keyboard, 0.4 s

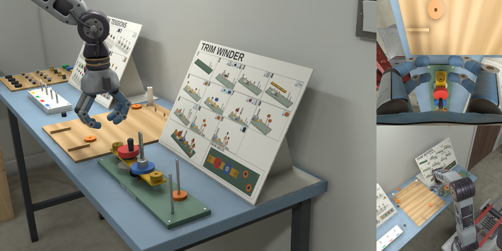R -234 431 1182, 0 100 -1, 84 0 54, 32, tips 19 -24 131, 18 24 131, -18 24 131, -18 -24 131. Base. Camera 1335, -2 35 94, 100 4 0

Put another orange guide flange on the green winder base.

> a46 f26 w63 e1
